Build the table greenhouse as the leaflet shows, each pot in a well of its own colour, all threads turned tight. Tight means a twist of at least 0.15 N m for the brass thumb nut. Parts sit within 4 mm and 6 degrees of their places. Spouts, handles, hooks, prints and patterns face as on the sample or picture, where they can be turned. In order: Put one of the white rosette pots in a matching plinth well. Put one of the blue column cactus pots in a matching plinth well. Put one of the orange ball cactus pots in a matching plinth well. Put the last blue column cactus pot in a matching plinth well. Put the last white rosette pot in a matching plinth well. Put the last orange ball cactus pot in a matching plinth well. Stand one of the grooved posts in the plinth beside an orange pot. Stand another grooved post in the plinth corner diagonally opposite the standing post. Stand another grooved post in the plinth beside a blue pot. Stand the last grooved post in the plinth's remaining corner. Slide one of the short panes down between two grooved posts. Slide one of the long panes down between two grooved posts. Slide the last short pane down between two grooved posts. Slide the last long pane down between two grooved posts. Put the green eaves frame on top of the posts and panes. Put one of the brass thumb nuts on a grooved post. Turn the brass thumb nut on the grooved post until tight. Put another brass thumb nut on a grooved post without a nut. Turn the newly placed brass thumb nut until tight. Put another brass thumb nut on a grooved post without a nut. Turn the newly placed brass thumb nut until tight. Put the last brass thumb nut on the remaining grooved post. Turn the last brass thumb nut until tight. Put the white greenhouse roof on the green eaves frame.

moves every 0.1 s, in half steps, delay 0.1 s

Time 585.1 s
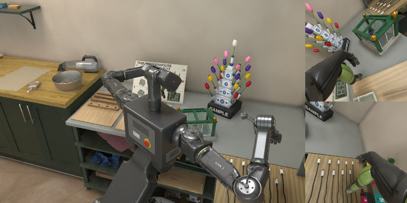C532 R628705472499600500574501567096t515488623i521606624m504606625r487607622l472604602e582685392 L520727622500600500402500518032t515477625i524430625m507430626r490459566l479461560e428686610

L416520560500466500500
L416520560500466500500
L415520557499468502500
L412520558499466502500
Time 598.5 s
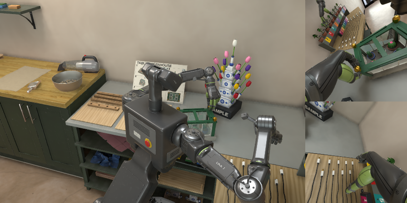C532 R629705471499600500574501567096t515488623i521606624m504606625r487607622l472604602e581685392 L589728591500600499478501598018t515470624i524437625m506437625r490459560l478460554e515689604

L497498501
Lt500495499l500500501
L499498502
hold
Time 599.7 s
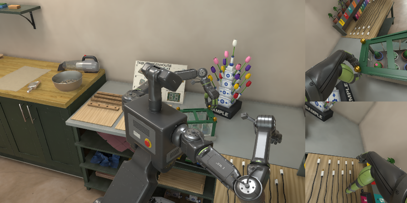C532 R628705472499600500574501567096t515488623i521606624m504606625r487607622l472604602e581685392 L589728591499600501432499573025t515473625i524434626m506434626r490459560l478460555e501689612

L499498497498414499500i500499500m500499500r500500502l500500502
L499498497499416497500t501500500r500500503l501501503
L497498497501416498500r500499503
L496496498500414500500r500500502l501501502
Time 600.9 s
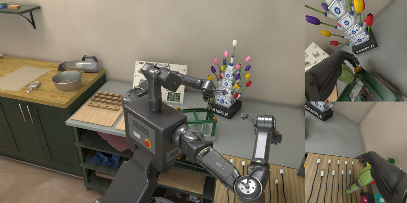C532 R629705472499600500574501567096t515488623i521606624m504606625r487607622l472604602e581685392 L589728591500600501471501404029t515475625i524431626m506432626r490459566l478461559e514677604

L498498499499398502500e568448418
L499494502500400500500
L497496501500400500500e557520433
L496502500498410499500e551510432
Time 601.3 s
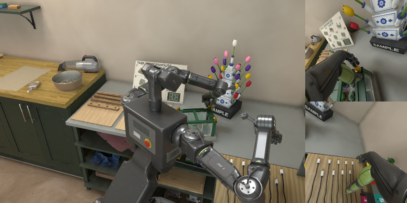C532 R629705471499600500574501567096t515488623i521606624m504606625r487607622l472604602e581685392 L589727591499600501545501411029t515475625i524431626m506432626r490459566l478461560e528670588

L497500501500446500500
L499494502501482498500
hold
L496498500
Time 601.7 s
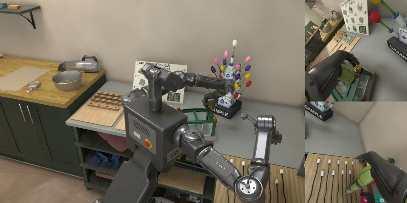C532 R629705472499600500574501567096t515488623i521606624m504606625r487607622l472604602e582685392 L590728591499600501578501437029t515475625i524431626m506432626r490459566l478461560e534672579

hold
L498498499500502500500t500494500i500506500m500506500
L496498498500506500500
L494500499500520500500t500497499i500503499m500502499
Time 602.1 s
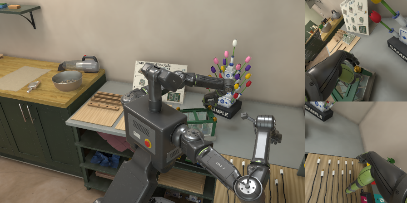C532 R629705472499600500574501567096t515488623i521606624m504606625r487607622l472604602e581685392 L589728591499600500577501437024t515473625i524434626m506435626r490459566l478461560e534672580

L494498499500558500500t500494498i499503499m500503498r500500499l500500499e471490542
L496498500500594500500r500500497l501500497
L496496500501606498500
L496496500500608500500r500500497l501500497
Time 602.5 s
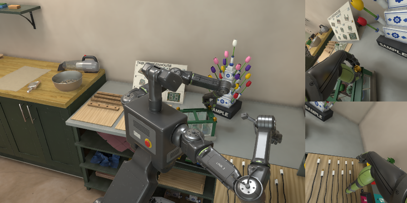C532 R629705472499600500574501567096t515488623i521606624m504606625r487607622l472604602e581685392 L589728591499600500547501411018t516470624i523437625m506437625r490459564l479461558e528669588

L496498498500610500500r500499497l500499498
L499498497500608500500t499495499m500503499
L499498497500610500500r499499498l500499498
L496498498500610500500e421508553
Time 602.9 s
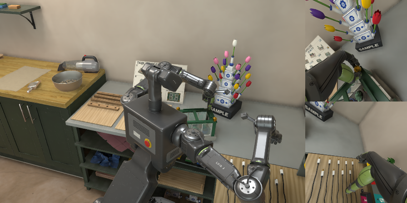C532 R628705472499600500574501567096t515488623i521606624m504606625r487607622l472604602e581685392 L589728591499600500458500409018t516470624i523437625m506437625r490459560l479460555e509666605

L496496498500608500500
L496496498500604500500e434518537
L498498499500594500500
L499496502498584499500
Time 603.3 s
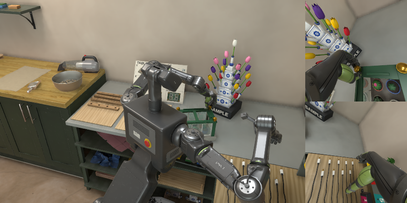C532 R628705472499600500574501567096t515488623i521606624m504606625r487607622l472604602e581685392 L589728590499600501409499458018t515469624i523437625m506436625r490459559l479460554e497669612

L497496501498580499500
L497496501500578500500
L497496501501580498500
L499496502501584498500e528568497
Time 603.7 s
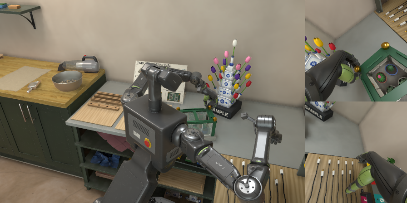C532 R629705472499600500574501567096t515488623i521606624m504606625r487607622l472604602e581685392 L589728590499600500403499524018t515470624i523437625m506437625r490459559l479460554e493678615

Re504504502 L499496502500590500500e550584484
L497498501500596500500
L497498501500604500500
L496498500501600498500
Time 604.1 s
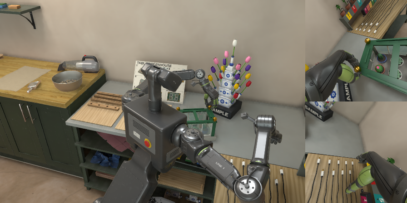C532 R629705472499600500574501567096t515488623i521606624m504606625r487607622l472604602e582685392 L589728591499600500432499573018t515470624i523437625m506437625r490459559l479460554e502690612

L496498498501562498500
L496496498
L496496500502504501500
hold
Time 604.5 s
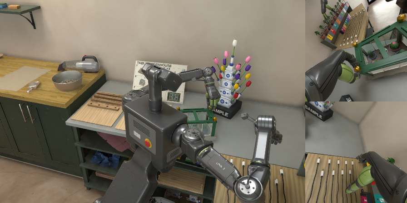C532 R629705471499600500574501567096t515488623i521606624m504606625r487607622l472604602e581685392 L589728591500600500472500596018t515470624i523437625m506437625r490459559l479460554e513690605

hold
hold
hold
Li500503499m500502500r500500499
hold
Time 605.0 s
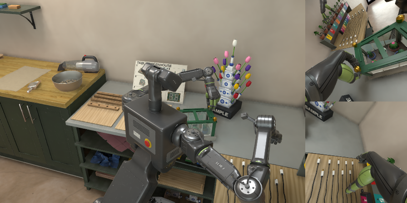C532 R629705472499600500574501567096t515488623i521606624m504606625r487607622l472604602e581685392 L589728591499600500473500596018t515470624i523437625m506437625r490459559l479460554e514690605

hold
L497496501500494500500t499497500i500501500
L497496501500482500500t500499500m500501500
L497496501501446498500t500501500i500499500m500499500
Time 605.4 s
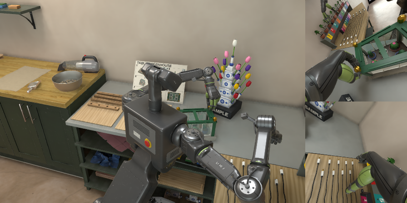C532 R629705472499600500574501567096t515488623i521606624m504606625r487607622l472604602e581685392 L589728591499600500469500595019t515470625i524437625m506437626r490459559l479460554e513690605

L497496501503410499500t500503500i500496500m500496500e419500548
L494496499500400500500t500503500
L494498499498406499500
L498500499499410497500i500499500m500498500r500500502l500500502
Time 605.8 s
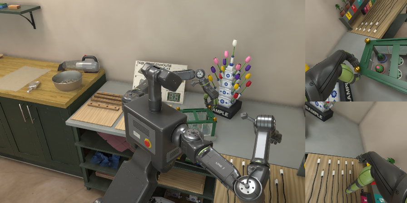C532 R628705472499600500574501567096t515488623i521606624m504606625r487607622l472604602e581685392 L589728591499600501415499553026t515473625i524433625m506433626r490459559l479460554e497689614

L499498497499412497500i500499500r500500504l500500503
L499498497498414499500i500499500l500500503
L498498499498412499500t500501499r500499503
L498496499498412499500t500501499r500500502l500500502
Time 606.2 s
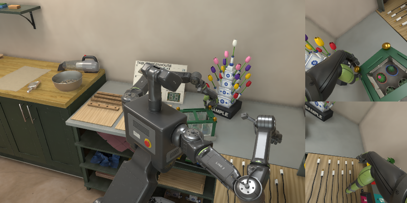C532 R629705471499600500574501567096t515488623i521606624m504606625r487607622l472604602e581685392 L589728590499600501400499491027t515474624i524432625m506431626r490459563l478460557e493683615

L497498501500406500500t500501500r500500502
L497498501500398500500
L498498499500392500500r500501501l501501501
L500498500500390500500r500501501e581488452
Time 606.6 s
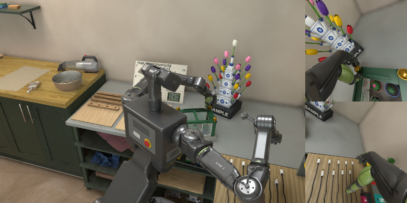C532 R629705472499600500574501567096t515488623i521606624m504606625r487607622l472604602e582685392 L589728590500600500425500434028t515475624i524432625m506431626r490459565l478460558e501680612

L497498501500386500500
L497498501499388502500l500500501e584470431
L496500498499390502500r500500501e577446422
L498496499500388500500e572444413
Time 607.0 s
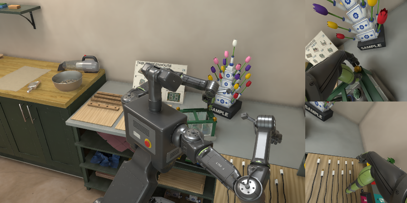C532 R629705472499600500574501567096t515488623i521606624m504606625r487607622l472604602e582685392 L589728591500600500499500400028t515475624i524432625m506431626r490460566l478461559e518677601

L498496499500390500500
L497498501500390500500e562510420
L496500500498416499500e548502433
L497494501501460498500
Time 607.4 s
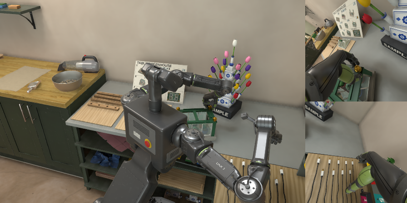C532 R629705472499600500574501567096t515488623i521606624m504606625r487607622l472604602e582685392 L589728591499600500571501430028t515475624i524432625m506431626r490459566l478461560e532672584

hold
L496498500
hold
L498500499500504500500t500495500i500504500m500506499
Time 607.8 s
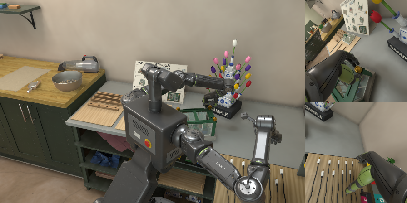C532 R628705472499600500574501567096t515488623i521606624m504606625r487607622l472604602e582685392 L589727591500600501578501437028t515475624i524432625m506431626r490459566l478461560e534671580

L498500499500508500500
L497500501500534500500t500495500i500504500e485500524
L497498503500574500500i500501500m500501500r500500499l501500499e466502555
L497498503500600500500t501496499i500501500m500501500r500500497l501500498e447474562
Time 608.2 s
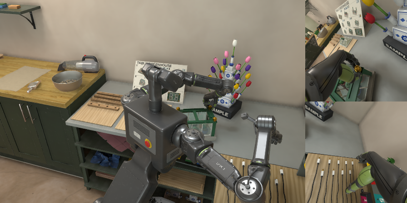C532 R629705471499600500574501567096t515488623i521606624m504606625r487607622l472604602e582685392 L589728591499600501557501418020t515470625i524436625m506437625r490459566l478461560e530671586

L497498501501608498500t500497499l501500497
L496498498500610500500t500495498i500503499m500503499r500500497
L496498498500610500500t500495499r500500497l500500498
L496498498500610500500i499503499r500500497l500500498
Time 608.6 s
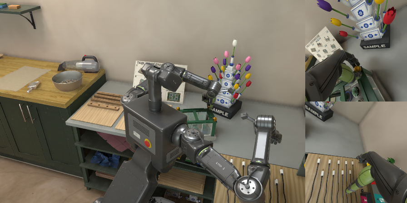C532 R628705472499600500574501567096t515488623i521606624m504606625r487607622l472604602e582685392 L589728591499600500489500401018t515469624i524436625m506437625r490460563l479461557e520666596

L496496498500610500500m500503499l500500498e419500557
L496498498500608500500r500499498l500499498
L496496498500608500500
L498496499500602500500e439524535
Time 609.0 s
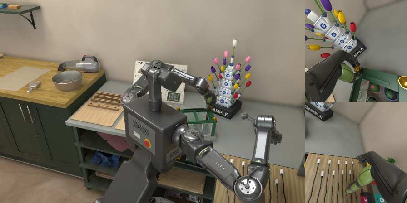C532 R628705472499600500574501567096t515488623i521606624m504606625r487607622l472604602e582685392 L589728590499600501420500439018t515469624i523436625m506437625r490459560l478460554e503666608

L497496501500590500500
L499496502498582499500
L499498502498578499500
L497498501501578498500
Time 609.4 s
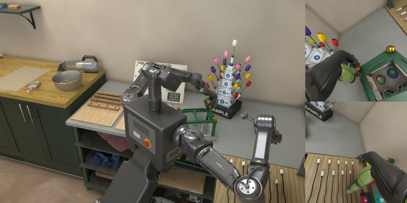C532 R629705472499600500574501567096t515488623i521606624m504606625r487607622l472604602e582685392 L589728590499600500400499508018t516470624i523436625m506438625r490459560l478459554e493674615

L497496501501580498500e514552502
L497496501500586500500e535578493
L497496501500592500500t498495499r500499499e554576480
L497498503500600500500
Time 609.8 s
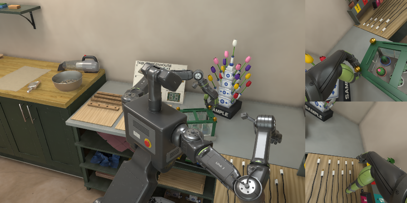C532 R629705472499600500574501567096t515488623i521606624m504606625r487607622l472604602e581685392 L589728591499600500424499565018t516470624i523436625m506438625r490459559l478459554e499689613

L497498501503606499500
L496498498501586498500
L496496498500544500500
hold
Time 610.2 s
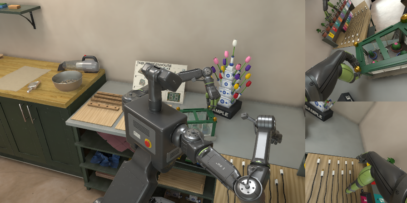C532 R629705471499600500574501567096t515488623i521606624m504606625r487607622l472604602e581685392 L589728591500600499471500596018t515470625i523437625m506438625r490458559l478459554e512690606

Lt499496499i500501500m500502499
Lr500501501
hold
Lt500497499m500502499r500500501
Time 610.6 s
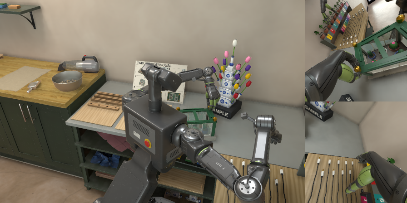C532 R628705472499600500574501567096t515488623i521606624m504606625r487607622l472604602e582685392 L589728591499600500472500596018t514470625i524436625m506437625r490459559l478459554e514690605

L500498500500496500500t500499500i500501500m500501500r500499500
L499498502500482500500t500501500i500499500m500499500r500499499
L497498501501446498500t500503500i500496500m500496500
L495498502501412498500t500504500i500495500m500495500e418502550
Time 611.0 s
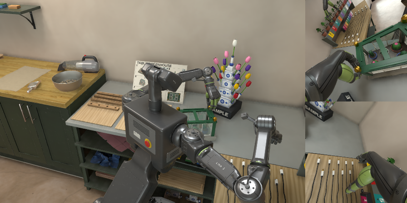C532 R629705471499600500574501567096t515488623i521606624m504606625r487607622l472604602e582685392 L590728591499600501455499589021t514471625i524435625m506436625r490458559l478459554e509691608

L494498499500400500500i500497500
L496496498500404500500t500503500r500500502l500500502
L497498497499410497500t500501500l500502503
L499498497499414497500
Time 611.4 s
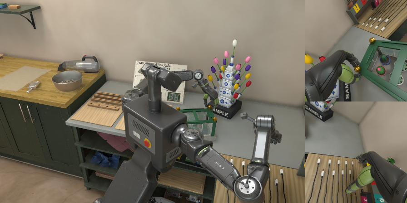C532 R628705472499600500574501567096t515488623i521606624m504606625r487607622l472604602e581685392 L589728591499600501408499538028t514475625i524432625m506432625r490458561l478460556e495687615

L498498499498414499500r499500502l501501503
L498498499498412499500t501500500
L496498500498412499500r500500502
L497498501500406500500r500500502l500500501
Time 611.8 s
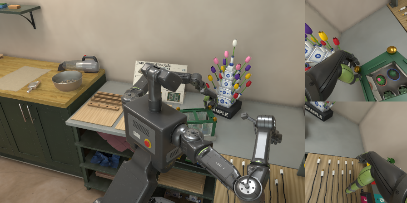C532 R629705472499600500574501567096t515488623i521606624m504606625r487607622l472604602e582685392 L589728590499600500401499483028t515475625i524432625m506432625r490458562l479461558e493683615

L498498499500396500500l500500501
L500496500501392498500
L499498502500390500500r500501501
L497500501500388500500e585492443
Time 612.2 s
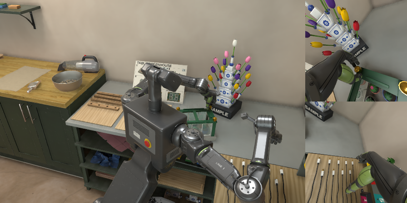C532 R629705471499600500574501567096t515488623i521606624m504606625r487607622l472604602e582685392 L589728591500600500440500420029t515475625i524432625m506432625r490458564l479461559e505680610

L496500498499388502500r500501501e584468431
L496498498499390502500r500501501e577446422
L498496499499388502500e572446413
L498496499500390500500
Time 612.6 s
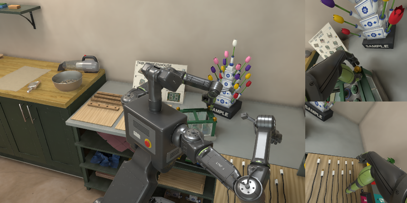C532 R629705472499600500574501567096t515488623i521606624m504606625r487607622l472604602e582685392 L589728591499600500529500404029t515475625i524432625m506432625r490460566l479461559e525671592

L498496499500390500500e560508419
L496502500500414500500e547504431
L499494502501458498500
hold
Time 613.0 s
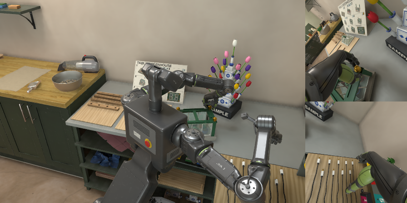C532 R629705472499600500574501567096t515488623i521606624m504606625r487607622l472604602e582685392 L590727591500600501578501438029t515475625i524432625m506432625r490460566l479461559e534671579

hold
hold
hold
hold
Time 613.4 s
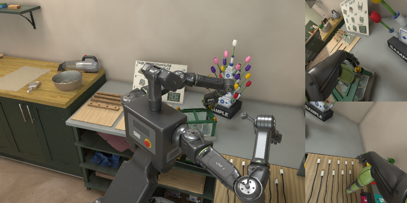C532 R628705472499600500574501567096t515488623i521606624m504606625r487607622l472604602e582685392 L589727591500600500578501438029t515475625i524432625m506432625r490460566l479461559e534672579

L496500500
L496500500
hold
hold
L496498498500506500500t500494500i500505500m500505500
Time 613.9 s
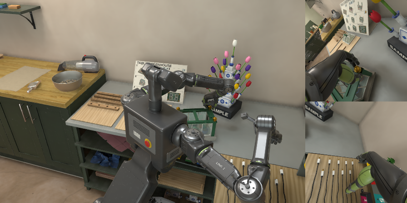C532 R629705472499600500574501567096t515488623i521606624m504606625r487607622l472604602e582685392 L589728591500600500578501437029t515475625i524432625m506432625r490460566l479461559e534672579

L496500498500518500500
L496498500500554500500i500505500m500505500e473492538
L496498500500590500500t500496499i500502500m500502500
L496498500501606498500t500494498i499502499m500502499r500500497l500499498
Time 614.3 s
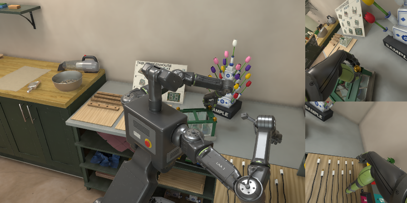C532 R629705471499600500574501567096t515488623i521606624m504606625r487607622l472604602e582685392 L589728591499600500557501418019t516470625i524436626m506436626r490460566l479461559e529669587

L496496500501610498500l501500497
L496498498500608500500t500493498i500503499m500503498r500500497l501500497
L496496498500610500500t499494499m500504499r500500497l501500498
L496496498500610500500l500499498
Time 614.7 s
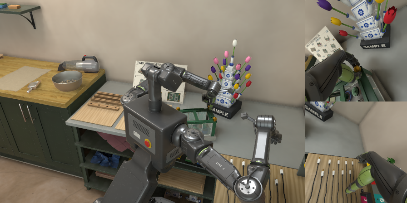C532 R628705472499600500574501567096t515488623i521606624m504606625r487607622l472604602e582685392 L589728591500600500490500401018t516469624i523436625m506436625r490460563l479461557e518666598

L496496498500610500500r500499498e421504553
L498498499500608500500
L498498499500604500500r500499498l500499499
L498496499500596500500
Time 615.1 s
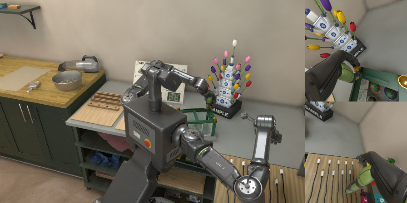C532 R628705472499600500574501567096t515488623i521606624m504606625r487607622l472604602e582685392 L589728590499600500420500440018t515470625i524437625m506437626r490459560l479460555e501667610

L497496501500584500500e464522519
L497498501500580500500
L497496501500580500500
L497496501500578500500
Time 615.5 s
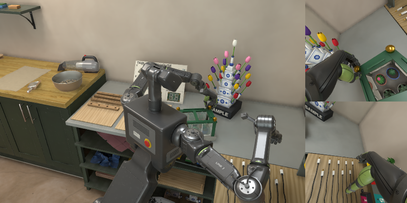C532 R629705472499600500574501567096t515488623i521606624m504606625r487607622l472604602e582685392 L589728590499600501400499501018t515470625i524437625m506437626r490459559l478459554e493673614

L499496502501582498500e522566499
Re502500501 L499496502501590498500e545586486
L497498503500594500500
L497500503500602500500
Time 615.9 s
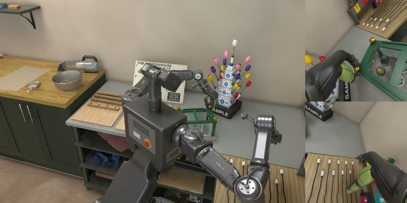C532 R628705472499600500574501567096t515488623i521606624m504606625r487607622l472604602e582686392 L589728591500600501419499558018t515470625i524437625m506437626r490459559l478459554e497687614

L498498499500600500500i499501500
L496498498500568500500
Lr500500501
Lt500495499
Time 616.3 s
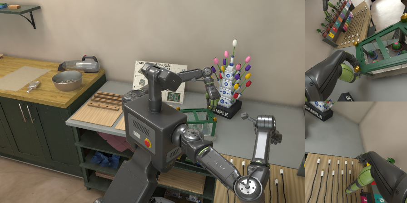C532 R629705471499600500574501567096t515488623i521606624m504606625r487607622l472604602e582685392 L589728591500600500472501596018t516470625i524437625m506437626r490459559l478459554e513690605

Lm500503499
Lt499496499l501501501
Lr500500501
L498496499500498500500t500498499i500501500m500501499
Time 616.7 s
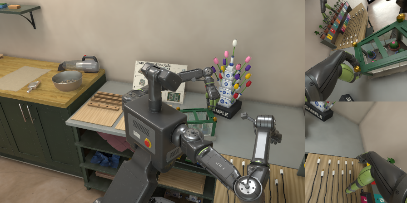C532 R628705472499600500574501567096t515488623i521606624m504606625r487607622l472604602e582685392 L589728591500600500472500596018t516470625i523437625m506437626r490459560l479460554e513690605

L498496499500492500500t500499500i500499500m499500500r500500499l500499499
L499496502500466500500t500502500i500497500m500498500r500500499
L499498502502426501500t500504500i500495500m500496500
L496498500500404500500t500505500i500495500m500495500r500500502l500501501e417496547
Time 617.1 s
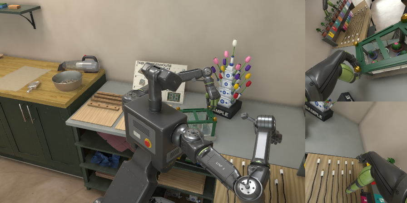C532 R629705472499600500574501567096t515488623i521606624m504606625r487607622l472604602e582685392 L590728591499600501454499589022t516471625i524435625m506435626r490459560l478459554e506691609

Re498498499 L494498499499404497500r500501504
L496498498499406497500t500501500i500499500r500501505l500500503
L499496497498410499500r500501503l500500503
L499498497498414499500r500500502e480476507
